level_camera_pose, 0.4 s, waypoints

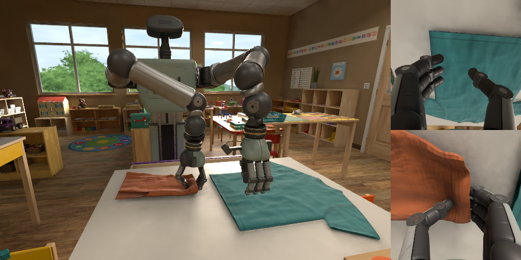R -20 370 650, -8 100 -1, 99 8 13, 11, tips 0 -12 140, 23 17 144, 0 17 144, -23 16 144. L 165 286 515, 0 100 1, -18 -1 98, 43, tips 0 31 145, 23 -30 146, 0 -29 147, -23 -29 147. Base. Camera 1167, 0 23 97, 100 0 0
R495593412492600499599508513011t500500500i500500500m500500500r500500500 L541572379500600501482499598043t500500500i500500500m500500500r500500500 B500500500

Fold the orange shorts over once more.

R494593412492600499599508513000t500506498i500493500m500493500r500494500 Li500501500
